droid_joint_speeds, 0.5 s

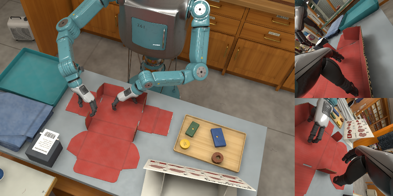R joints 77 29 -63 68 83 -59 -47, 650 -145 128, 25 -5 -97, 32 95 3, 60, tips 16 9 125, 21 83 125, 4 84 125. L joints 51 16 -55 93 44 -66 0, 506 -9 28, 1 -2 -100, -58 82 -2, 96, tips 14 13 123, 21 -103 125, 4 -102 125. Torso joints 282. Base. Camera 1305 331 1337, -55 -15 -82, -31 95 3

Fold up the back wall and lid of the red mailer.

[-0.12, -0.20, 0.13, -0.53, 0.27, -0.02, -1.29, 0.63, 0.000, 0.010, -0.002, 0.000, -0.017, 0.000, 0.000, -0.016, 0.000, 0.21, -0.16, -0.04, -0.54, 0.62, 0.07, -0.96, 0.00, -0.001, -0.002, 0.002, 0.000, 0.000, 0.000, 0.000, 0.000, 0.000, 0.000, 0.000, 0.000, 0.000]
